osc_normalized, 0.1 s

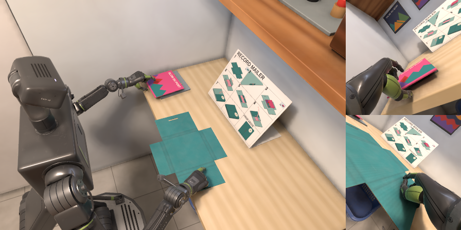R 510 -154 -15, 33 17 -93, 83 41 37, 0, tips 33 78 94, 29 110 121, 5 40 64, -10 38 59, -22 37 55. L 475 477 45, 70 7 -71, -71 -7 -70, 40, tips 15 -9 125, 15 -85 125, 6 -43 70, -10 -41 63, -21 -40 56. Base. Camera 226 -638 1062, 22 63 -75, 94 -34 -1

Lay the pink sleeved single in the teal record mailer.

[0.000, 0.000, 0.000, 0.000, 0.000, 0.000, 1.00, 0.000, 0.000, 0.000, 0.000, 0.000, 0.000, 0.000, 0.000, 0.000, 0.000, 0.000, 0.000, 0.000, 0.000, 0.000, 0.003, 0.000, 0.004, 0.000, 0.000, 0.000, -0.02, 0.000, 0.000, 0.000, 0.000, 0.000, 0.000, 0.000, 0.001, 0.011, 0.000, 0.000, 0.000, 0.000, 0.000, 0.000, 0.000, 0.000, 0.000]
